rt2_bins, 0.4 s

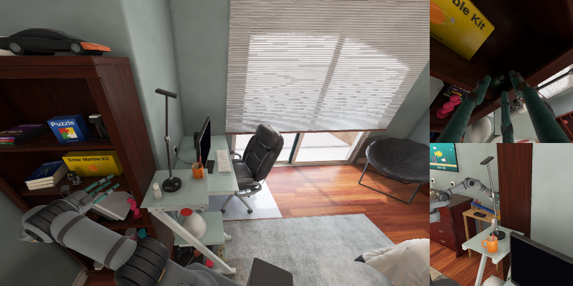R 722 -245 167, 13 -98 -17, -1 -17 99, 52. Base. Camera -25 85 753, 33 -80 -50, -93 -38 0

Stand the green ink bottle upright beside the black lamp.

0 137 125 128 127 134 131 151 128 128 128
